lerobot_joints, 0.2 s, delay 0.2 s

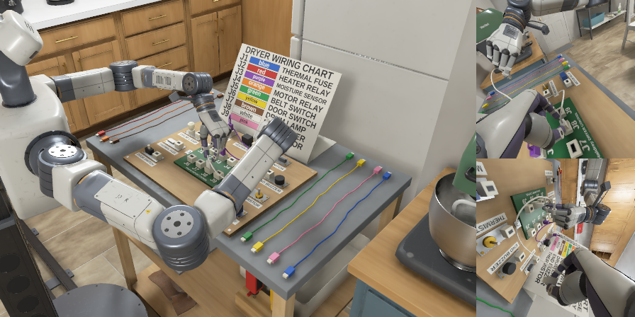R joints 78 71 -66 93 123 -54 -105, 614 -323 153, 75 13 -65, -17 99 0, 4, tips 16 34 124, 15 61 126, 6 45 66, -10 42 59, -22 41 54. L joints 84 10 -79 82 101 -61 -7, 487 -150 75, -23 -8 -97, -18 98 -4, 7, tips 17 -32 124, 15 -63 125, 7 -46 63, -10 -43 56, -22 -42 51. Torso joints 602. Base. Camera -27 -1065 789, 46 68 -57, 82 -57 -2
{"right_j1.pos": 78.0, "right_j2.pos": 71.4, "right_j3.pos": -66.5, "right_j4.pos": 93.2, "right_j5.pos": 122.6, "right_j6.pos": -54.2, "right_j7.pos": -105.1, "right_grip.pos": 4, "right_thumb_x.pos": 16.2, "right_thumb_y.pos": 34.1, "right_thumb_z.pos": 124.3, "right_index_x.pos": 15.4, "right_index_y.pos": 61.0, "right_index_z.pos": 125.8, "right_middle_x.pos": 6.4, "right_middle_y.pos": 44.5, "right_middle_z.pos": 65.6, "right_ring_x.pos": -10.4, "right_ring_y.pos": 42.4, "right_ring_z.pos": 59.0, "right_little_x.pos": -21.9, "right_little_y.pos": 40.6, "right_little_z.pos": 53.6, "left_j1.pos": 84.1, "left_j2.pos": 10.0, "left_j3.pos": -79.4, "left_j4.pos": 82.4, "left_j5.pos": 101.4, "left_j6.pos": -61.4, "left_j7.pos": -7.3, "left_grip.pos": 7, "left_thumb_x.pos": 17.1, "left_thumb_y.pos": -32.3, "left_thumb_z.pos": 123.5, "left_index_x.pos": 15.5, "left_index_y.pos": -63.4, "left_index_z.pos": 125.3, "left_middle_x.pos": 6.9, "left_middle_y.pos": -45.5, "left_middle_z.pos": 62.5, "left_ring_x.pos": -10.0, "left_ring_y.pos": -43.0, "left_ring_z.pos": 55.9, "left_little_x.pos": -22.0, "left_little_y.pos": -41.7, "left_little_z.pos": 50.7, "t1.pos": 601.9, "forward.pos": 0.0, "left.pos": 0.0, "turn_left.pos": 0.0}

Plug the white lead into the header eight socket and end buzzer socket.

{"right_j1.pos": 77.5, "right_j2.pos": 70.7, "right_j3.pos": -67.3, "right_j4.pos": 96.6, "right_j5.pos": 120.0, "right_j6.pos": -51.0, "right_j7.pos": -101.7, "right_grip.pos": 0, "right_thumb_x.pos": 15.3, "right_thumb_y.pos": 39.1, "right_thumb_z.pos": 123.3, "right_index_x.pos": 16.5, "right_index_y.pos": 55.0, "right_index_z.pos": 124.4, "right_middle_x.pos": 6.3, "right_middle_y.pos": 44.5, "right_middle_z.pos": 65.3, "right_ring_x.pos": -10.5, "right_ring_y.pos": 42.4, "right_ring_z.pos": 58.4, "right_little_x.pos": -21.6, "right_little_y.pos": 40.7, "right_little_z.pos": 53.7, "left_j1.pos": 89.5, "left_j2.pos": 9.8, "left_j3.pos": -78.7, "left_j4.pos": 78.9, "left_j5.pos": 100.6, "left_j6.pos": -63.7, "left_j7.pos": -10.9, "left_grip.pos": 10, "left_thumb_x.pos": 16.1, "left_thumb_y.pos": -29.8, "left_thumb_z.pos": 124.0, "left_index_x.pos": 15.5, "left_index_y.pos": -64.4, "left_index_z.pos": 125.3, "left_middle_x.pos": 6.4, "left_middle_y.pos": -44.1, "left_middle_z.pos": 69.1, "left_ring_x.pos": -9.9, "left_ring_y.pos": -41.0, "left_ring_z.pos": 62.1, "left_little_x.pos": -21.1, "left_little_y.pos": -39.7, "left_little_z.pos": 55.6, "t1.pos": 602.2, "forward.pos": 0.0, "left.pos": -0.1, "turn_left.pos": 0.0}
